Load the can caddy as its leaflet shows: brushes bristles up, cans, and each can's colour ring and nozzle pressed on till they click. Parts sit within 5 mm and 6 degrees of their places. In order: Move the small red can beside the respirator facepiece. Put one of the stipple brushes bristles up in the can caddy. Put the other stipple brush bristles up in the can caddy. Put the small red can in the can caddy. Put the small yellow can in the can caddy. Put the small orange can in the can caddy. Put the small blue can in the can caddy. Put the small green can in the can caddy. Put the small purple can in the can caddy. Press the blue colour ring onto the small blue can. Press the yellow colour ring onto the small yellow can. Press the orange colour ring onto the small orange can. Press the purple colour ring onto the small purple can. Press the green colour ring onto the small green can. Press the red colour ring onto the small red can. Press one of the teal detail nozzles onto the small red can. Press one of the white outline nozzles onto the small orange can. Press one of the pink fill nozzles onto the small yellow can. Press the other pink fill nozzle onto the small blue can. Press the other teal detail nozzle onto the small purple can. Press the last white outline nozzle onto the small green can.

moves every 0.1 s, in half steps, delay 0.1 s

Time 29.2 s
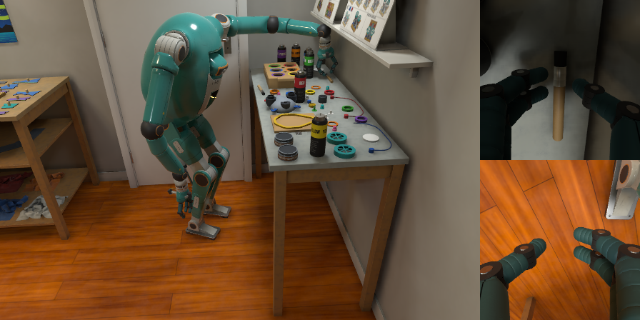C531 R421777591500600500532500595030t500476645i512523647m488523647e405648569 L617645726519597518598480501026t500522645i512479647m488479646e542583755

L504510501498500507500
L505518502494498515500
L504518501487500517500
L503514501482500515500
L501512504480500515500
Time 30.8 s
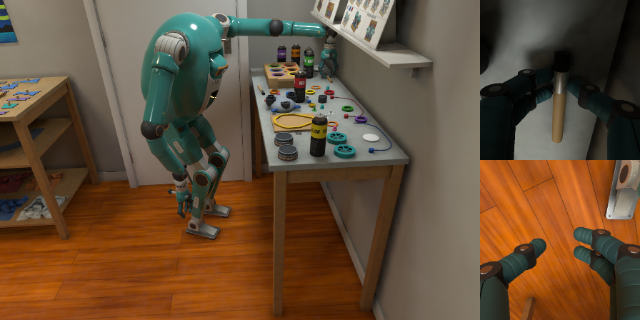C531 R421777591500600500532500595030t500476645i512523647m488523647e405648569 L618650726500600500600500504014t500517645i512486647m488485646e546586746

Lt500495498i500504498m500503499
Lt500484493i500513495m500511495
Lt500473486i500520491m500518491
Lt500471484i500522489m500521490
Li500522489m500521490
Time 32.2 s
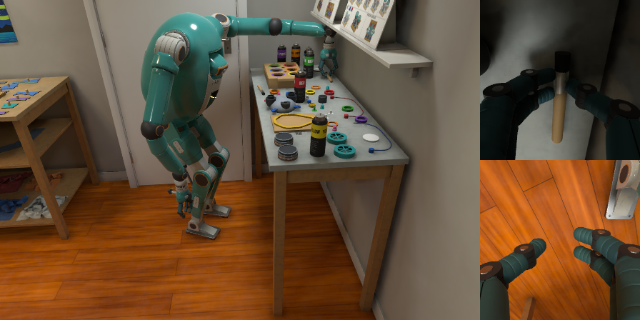C531 R421777591500600500532500595030t500476645i512523647m488523647e405648569 L618648726507599508600493503009t500514644i512488646m488488646e545585749

L499486496527500480500
L499484498526500478500
L497482497526500478500
L497478497525500481500
L494474494523500481500
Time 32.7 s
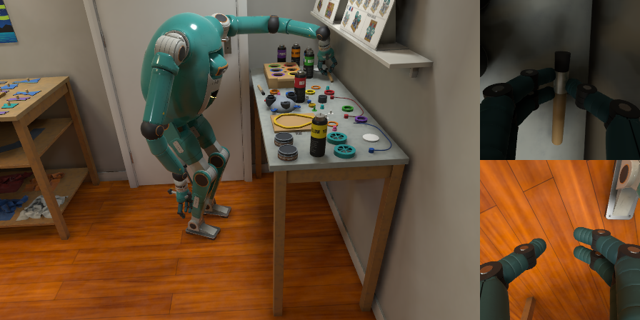C531 R421777591500600500532500595030t500476645i512523647m488523647e405648569 L618644726526591532596473499009t500514644i512488646m488488646e543583753

L478464480516500486500
L461452467508500493500
L452436464
L449426469
L449422480499498503500
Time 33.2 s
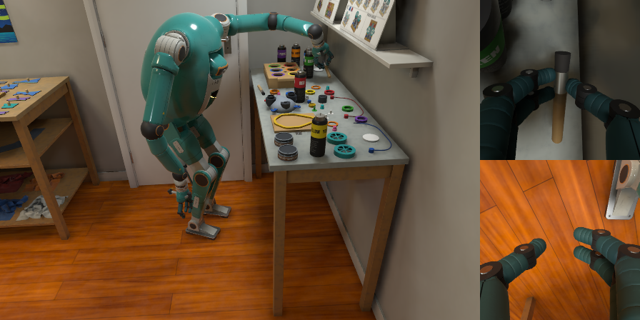C531 R421777591500600500532500595030t500476645i512523647m488523647e405648569 L610632720536583543593463494009t500514644i512488646m488488646e543578754

L450420490e490458514
L448420497498500505500e485438518
L448424501498500505500e481432519
L456442502e482442515
L469460502499498504500e486458509
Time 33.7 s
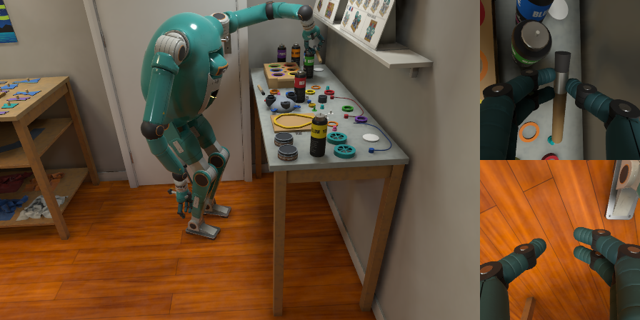C531 R421777591500600500532500595030t500476645i512523647m488523647e405648569 L596610717535584542593464495009t500514644i512488646m488488646e540564758

L484480501
L496494499499500503500
hold
hold
hold
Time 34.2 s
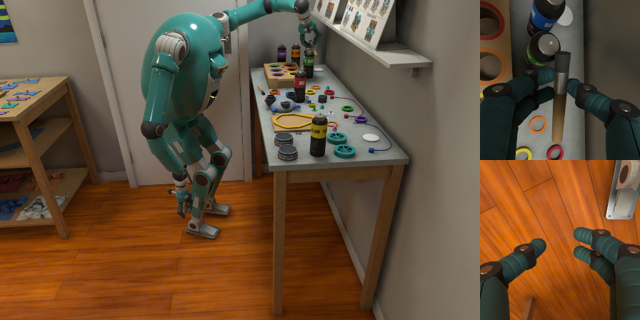C531 R421777591500600500532500595030t500476645i512523647m488523647e405648569 L591604717533585541594466496009t500514644i512488646m488488646e538559760

B500498501
B501496502
L499500498 B502492504
B502489506
B502486507
B503483508
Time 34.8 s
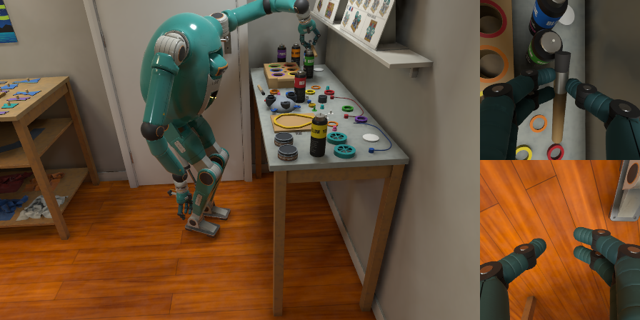C531 R422777587500600500530500595030t500476645i512523647m488523647e406648565 L591604716532585542594466497009t500514644i512488646m488488646e536559758

B504480509
B504478511
B504475512
B505473513
B506471514
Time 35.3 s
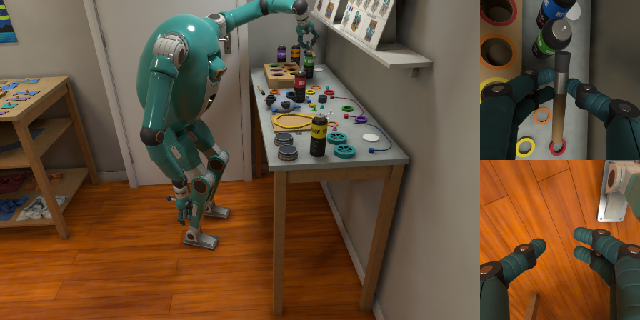C531 R423777575500600500527500596030t500476645i512523647m488523647e409648553 L587604710531585543594466501009t500514644i512488646m488488646e531559750

B506469516
B506467517
B506466517
B507464517
B507463518
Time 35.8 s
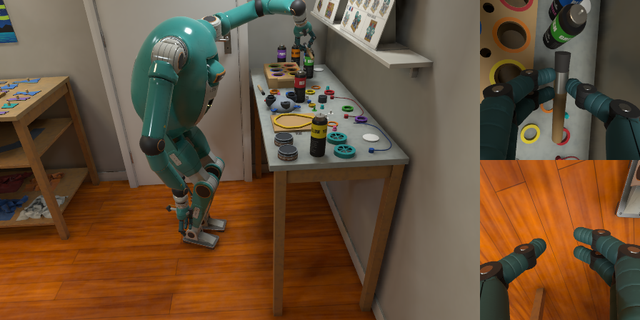C531 R427777557500600500521500598030t500476645i512523647m488523647e413648534 L582604702528585545594466506009t500514644i512488646m488488646e524559738

B507462518
B507462518
B507462519
B508462519
B508462519
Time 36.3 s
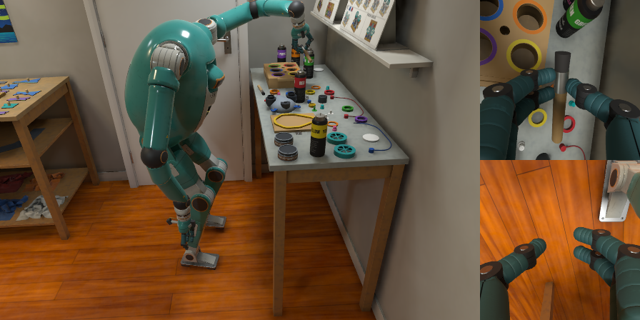C531 R432777535500600500514500599030t500476645i512523647m488523647e420648511 L576604691525585546593466513009t500514644i512488646m488488646e516559722

B507462518
B507463518
B507465518
B506466517
Lt500473485i500523489m500522489 B506467516
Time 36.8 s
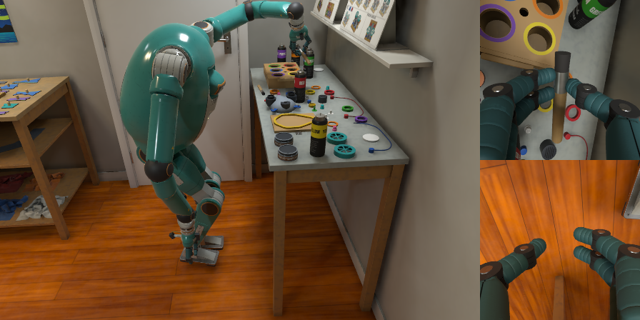C531 R439777515500600500507500600030t500476645i512523647m488523647e429648489 L572604679521585548592466519009t500514644i512488646m488488646e509559707

B506469515
B505471514
B505473513
B505476512
B504478511
